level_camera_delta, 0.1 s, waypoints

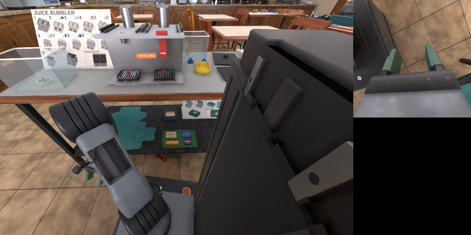R -390 641 253, -24 79 -56, -96 -10 27, 56. Base. Head -83 43. Camera 1051, 0 68 73, 100 0 0

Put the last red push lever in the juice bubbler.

R508497527496526499500 B500500500 E501500
